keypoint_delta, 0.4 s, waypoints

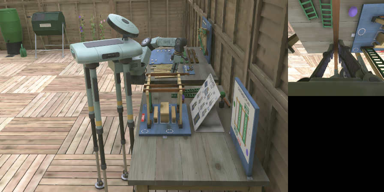R 201 733 2172, -24 97 3, -9 1 -100, 12. Base. Camera 962, -2 39 92, 100 4 0

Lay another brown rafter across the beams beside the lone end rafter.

R463406373496501486499500509 B500500500
